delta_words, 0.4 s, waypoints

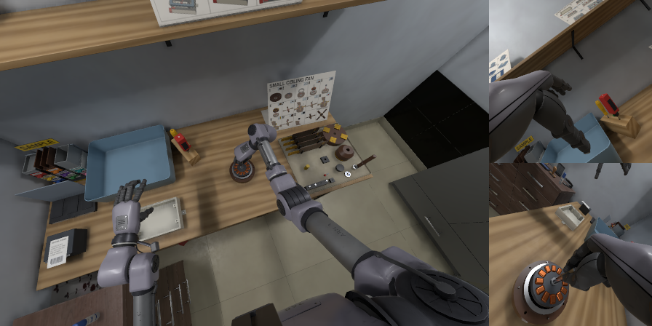R -12 782 349, -10 99 2, -90 -8 -43, 0, tips 15 38 124, 21 54 125, 5 54 125, -12 43 56, -28 40 51. L -355 587 128, -10 71 70, 10 71 -70, 96, tips 15 12 123, 26 -105 124, 5 -106 125, -16 -106 122, -40 -102 103. Base. Head -18 66. Camera 915, 0 91 41, 100 0 0

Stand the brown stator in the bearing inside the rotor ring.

R right 1 away 2 tipnear 1 cw 1 tipright 1 close 1t503528488i499484493m500485491r500500500l500500500 L away 1t500500500i500500500m500500500 E501500
